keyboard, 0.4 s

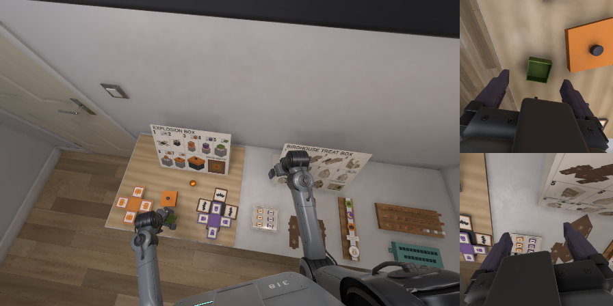R 247 787 198, 0 100 0, 98 0 20, 94. L -334 931 -13, 0 100 0, 45 0 89, 94. Base. Camera 1013, 0 93 36, 100 0 0

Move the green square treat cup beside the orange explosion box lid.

L> d3 f47 w3 x48
